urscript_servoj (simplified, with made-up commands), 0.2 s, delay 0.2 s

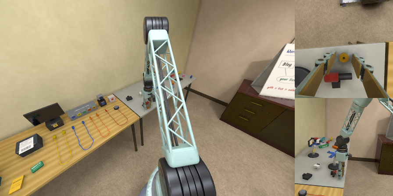R joints 35 50 105 0 24 -22, 653 -444 28, 0 0 -100, 23 97 0, 57. Torso joints 149. Camera 43 150 812, 57 -55 -61, -69 -72 0
servoj([0.6181, 0.8803, 1.8355, -0.0029, 0.4252, -0.3881])
rq_move(173)
set_torso([0.149])

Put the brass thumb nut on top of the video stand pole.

servoj([0.6181, 0.8806, 1.8346, -0.0029, 0.4263, -0.3882])
rq_move(236)
